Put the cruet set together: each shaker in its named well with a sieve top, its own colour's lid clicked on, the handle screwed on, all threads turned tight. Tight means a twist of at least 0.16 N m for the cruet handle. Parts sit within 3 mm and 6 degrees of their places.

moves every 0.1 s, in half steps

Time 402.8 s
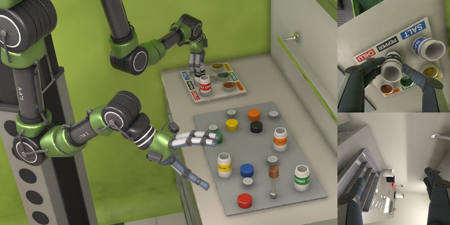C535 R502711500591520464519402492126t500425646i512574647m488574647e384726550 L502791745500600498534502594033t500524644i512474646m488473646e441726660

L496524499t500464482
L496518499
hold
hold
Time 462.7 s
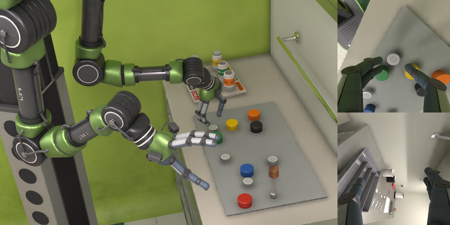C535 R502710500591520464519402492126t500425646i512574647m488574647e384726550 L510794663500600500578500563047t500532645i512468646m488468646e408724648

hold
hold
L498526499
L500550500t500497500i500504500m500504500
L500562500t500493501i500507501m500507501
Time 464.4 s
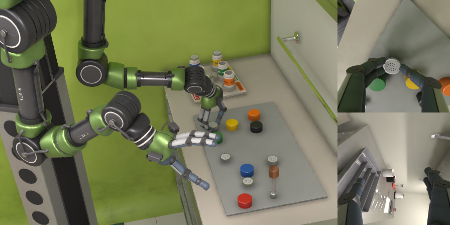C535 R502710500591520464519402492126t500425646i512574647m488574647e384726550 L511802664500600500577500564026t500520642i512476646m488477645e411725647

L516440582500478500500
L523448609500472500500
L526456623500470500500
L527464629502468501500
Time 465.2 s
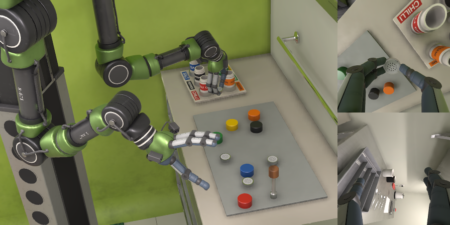C535 R502710500591520464519402492126t500425646i512574647m488574647e384726550 L520787702500600500552500585026t500520642i512476646m488477645e430727647

L527466629500468500500
L527466629500468500500
L526466630500468500500t500463478m500537482
L525466628503466500500
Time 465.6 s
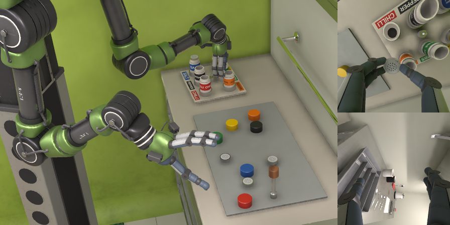C535 R502710500591520464519402492126t500425646i512574647m488574647e384726550 L525781724500600499535501594026t500520642i512476646m488477645e444726657

L525468625503468500500
L521472613503470500500
L517478598502474501500
L512494570502482501500
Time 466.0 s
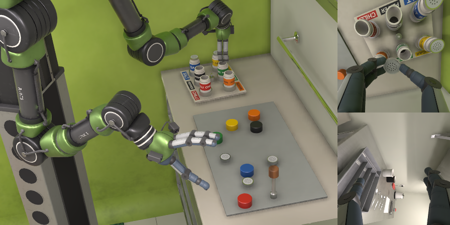C535 R502710500591520464519402492126t500425646i512574647m488574647e384726550 L529777744500600500518500598026t500520642i512476646m488477645e456721669

L508506545500488500500
L501512520
hold
hold
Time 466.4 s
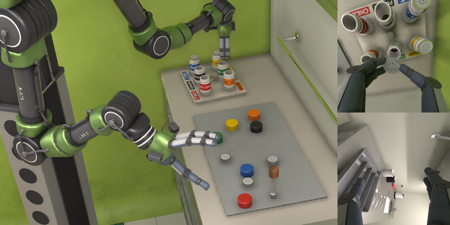C535 R502710500591520464519402492126t500425646i512574647m488574647e384726550 L531778750500600499513501599026t500520642i512476646m488477645e460719674

L497500498503500500500
hold
hold
Lt500463479i500538481
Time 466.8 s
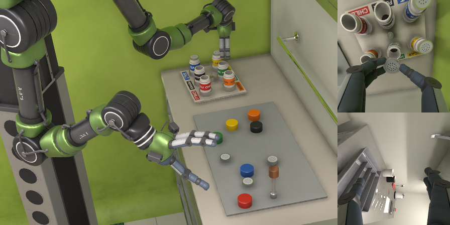C535 R502710500591520464519402492126t500425646i512574647m488574647e384726550 L531778750500600500513500599026t500520642i512476646m488477645e460719673

hold
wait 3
L496498499t500464480i500536482m500535483
hold
hold
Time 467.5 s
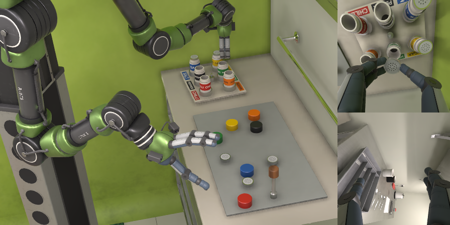C535 R502710500591520464519402492126t500425646i512574647m488574647e384726550 L531778750500600500513500599026t500520643i512477646m488477645e460719673

L486508502
L478518504
L475528504
L480528503
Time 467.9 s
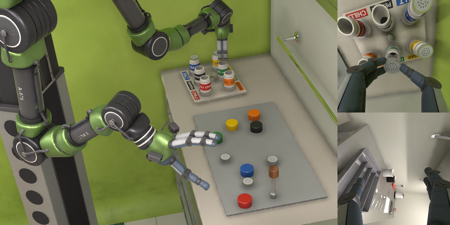C535 R502710500591520464519402492126t500425646i512574647m488574647e384726550 L528781751500600500513500599026t500520643i512477646m488477645e459720673

L487528501t500465481i500535483
L493526500
L496526499
L496524499
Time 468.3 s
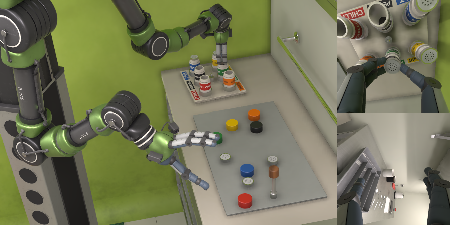C535 R502710500591520464519402492126t500425646i512574647m488574647e384726550 L527786751500600500513500599026t500520643i512477646m488477645e458720673

hold
L497508498
hold
L497500498
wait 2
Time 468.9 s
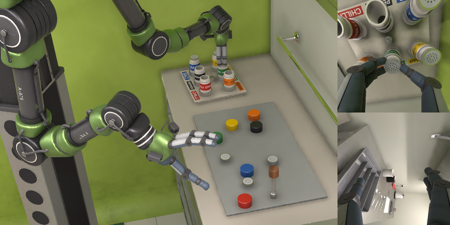C535 R502710500591520464519402492126t500425646i512574647m488574647e384726550 L527787751500600500513500599026t500520643i512477646m488477645e459720673

Lt500481493i500519494m500519494
L497500498500502500500t500499500i500501500m500501500
Lt500501500i500499500m500499500
Lt500502500i500497500m500497500
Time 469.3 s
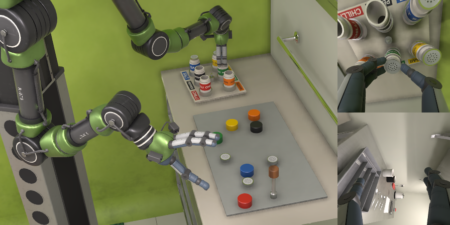C535 R502710500591520464519402492126t500425646i512574647m488574647e384726550 L527787751500600500513500599030t500523644i512476646m488476646e458720673

L496502499t500502500i500497500m500497500
Lt500506500i500494500m500494500
Lt500508501i500494500m500494500
L497494498
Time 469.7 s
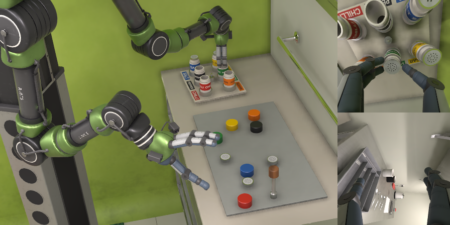C535 R502710500591520464519402492126t500425646i512574647m488574647e384726550 L527787751500600500514500599040t500528644i512470646m488471646e458720673

L496472492t500504501
L494452481t500502501
L493450444500506500500m500499501
L489466402500514500500t500501501
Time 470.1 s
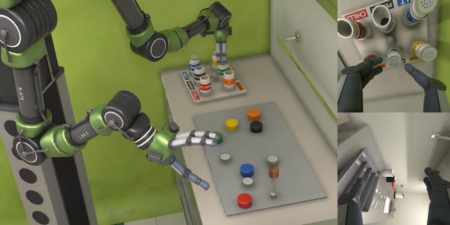C535 R502710500591520464519402492126t500425646i512574647m488574647e384726550 L527781749500600501514499599047t500532645i512468646m488468646e457721671

L487490369500520500500
L485504358498522499500
L486512353498520499500
L486514356497520500500
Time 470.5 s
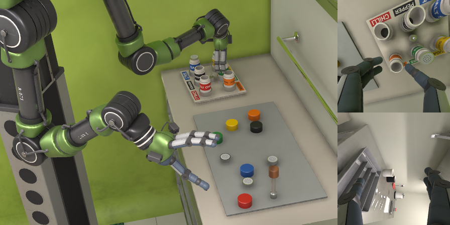C535 R502711499591520464519402492126t500425646i512574647m488574647e384726550 L525780726500600501526499597048t500533646i512468646m488468647e446725658

L486516356499522502500
L486516356500522500500
L486516353498522499500
L486516353498522499500
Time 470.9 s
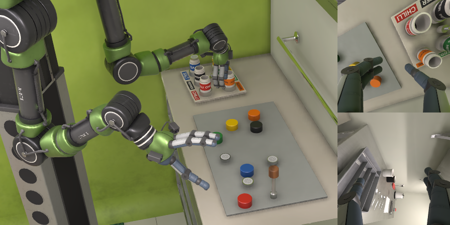C535 R502710500591520464519402492126t500425646i512574647m488574647e384726550 L524783702500600501537499593048t500533646i512468646m488468647e434727649

L486514353497522500500
L487516354498522499500
L487514354498520499500
L487516354498520499500
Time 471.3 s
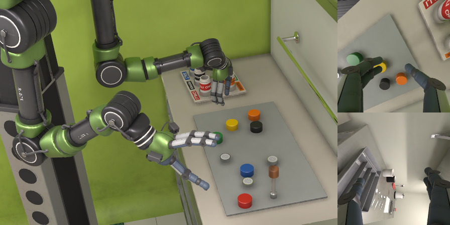C535 R502710500591520464519402492126t500425646i512574647m488574647e384726550 L522785678500600501549499587048t500533646i512468646m488468647e424727647

L487514354499522502500
L487516354499522502500
L487516354497522500500
L486516353497522500500
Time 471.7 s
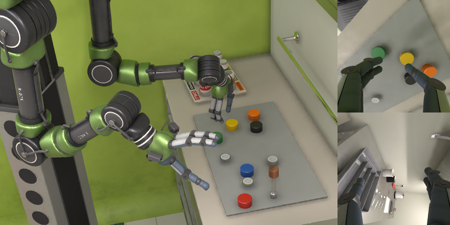C535 R502710500591520464519402492126t500425646i512574647m488574647e384726550 L520788654500600501559499580048t500533646i512468646m488468647e421726650

L487516352497522500500
L487514354498520499500
L489516365498518499500
L491518384497516500500
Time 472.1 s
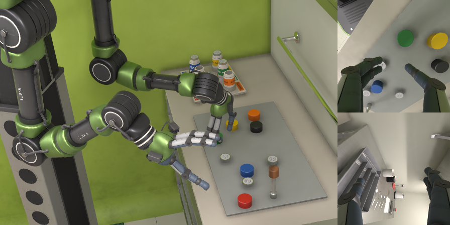C535 R502710500591520464519402492126t500425646i512574647m488574647e384726550 L518790630501600501569499573048t500533646i512468646m488468647e424727652

L494524415499512502500
L496526446499508502500
L496522475
L495512489
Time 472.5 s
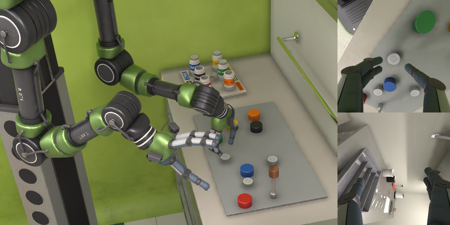C535 R502711500591520464519402492126t500425646i512574647m488574647e384726550 L517794619500600501573500569048t500533646i512468646m488468647e429727650

hold
hold
hold
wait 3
L500510500
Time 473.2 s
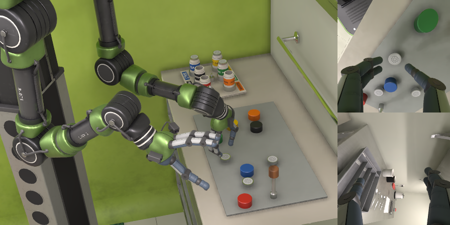C535 R502711500591520464519402492126t500425646i512574647m488574647e384726550 L517794619500600500573500569048t500533646i512468646m488468647e429727650

L500520503
L501538506
L501550506t500495500i500503501m500505500
L500550503i500510501m500511500
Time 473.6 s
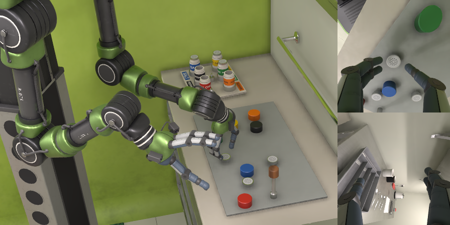C535 R502710500591520464519402492126t500425646i512574647m488574647e384726550 L518799619500600500573500569047t500532646i512468646m488468647e429727649

L497540500t500494500m500506500
L497524498t500494500i500505500m500506500
Lt500498499m500502499
Lt500488496i500510497m500511497
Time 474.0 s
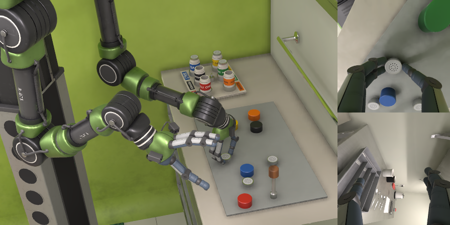C535 R502710500591520464519402492126t500425646i512574647m488574647e384726550 L518805620500600500573500569032t500526646i512476647m488476647e430727649

Lt500477491i500519494m500519494
Lt500468484i500526489m500527489
Lt500471486i500524490m500525490
Lt500477491i500519493m500521493
